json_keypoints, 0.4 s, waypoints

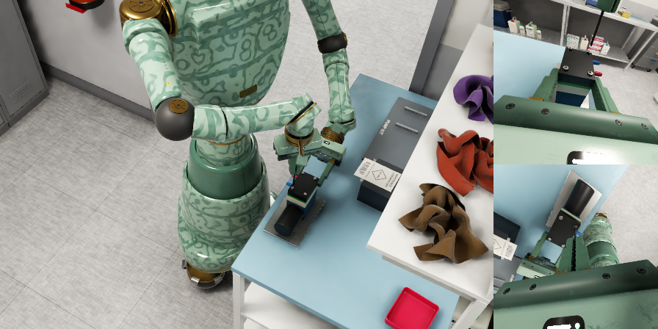R 436 -52 199, 0 0 -100, -33 -94 0, 3. L 425 18 102, 42 -87 -26, -90 -43 0, 56. Base. Camera 1093 -662 1296, -52 36 -77, 56 83 1
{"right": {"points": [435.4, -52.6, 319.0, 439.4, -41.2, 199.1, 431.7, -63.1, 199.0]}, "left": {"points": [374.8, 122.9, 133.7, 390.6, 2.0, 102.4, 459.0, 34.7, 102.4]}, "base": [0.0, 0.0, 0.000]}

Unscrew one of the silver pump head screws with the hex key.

{"right": {"points": [438.3, -50.3, 320.2, 447.6, -47.2, 200.2, 428.3, -52.7, 200.3]}, "left": {"points": [374.6, 123.1, 133.8, 395.7, 4.5, 102.9, 454.8, 33.1, 103.0]}, "base": [0.0, 0.1, 0.000]}
